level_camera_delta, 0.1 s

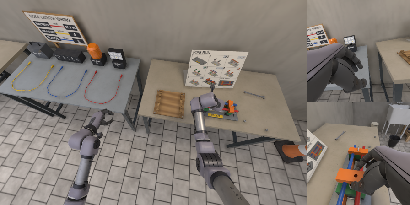R 415 717 373, 9 85 52, 94 10 -33, 14, tips 15 26 124, 22 64 126, 5 45 63, -12 43 55, -28 40 51. L -274 700 252, 41 84 35, 15 31 -94, 26, tips 15 -26 124, 22 -67 125, 5 -68 125, -11 -40 66, -27 -37 60. Base. Head 0 63. Camera 853, 0 89 45, 100 0 0

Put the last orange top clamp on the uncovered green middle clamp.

R490509514500500500486t505524492i498477490m500499501r500500500l500500500 L500500500500500500500t500500500i500500500m500500500r500500499l500500500
